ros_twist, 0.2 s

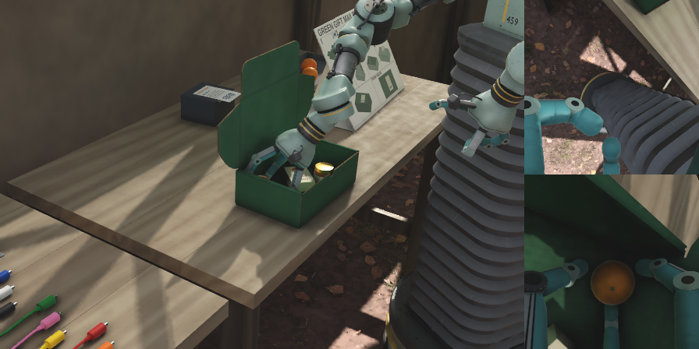R 729 -73 813, 59 -16 -79, 29 -87 39, 62, tips 0 -39 147, 34 20 147, -34 19 147. L 385 161 952, 7 -40 -91, 16 -90 41, 84, tips 0 112 126, 16 -9 108, -16 -10 108. Base. Camera 1333 1066 1539, -41 -78 -48, -89 44 5

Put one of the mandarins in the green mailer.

right_twist: {linear: {x: 0.000, y: 0.000, z: 0.000}, angular: {x: 0.00, y: 0.00, z: 0.00}}
right_gripper: {position: 0.066}
right_thumb: {thumb_x: 0.000, thumb_y: 0.000, thumb_z: 0.000}
right_index: {index_x: 0.000, index_y: 0.000, index_z: 0.000}
right_middle: {middle_x: 0.000, middle_y: 0.000, middle_z: 0.000}
left_twist: {linear: {x: 0.000, y: 0.000, z: 0.000}, angular: {x: 0.00, y: 0.00, z: 0.00}}
left_gripper: {position: 0.084}
left_thumb: {thumb_x: 0.000, thumb_y: 0.000, thumb_z: 0.000}
left_index: {index_x: 0.000, index_y: 0.000, index_z: 0.000}
left_middle: {middle_x: 0.000, middle_y: 0.000, middle_z: 0.000}
cmd_vel: {linear: {x: 0.000, y: 0.000}, angular: {z: 0.00}}
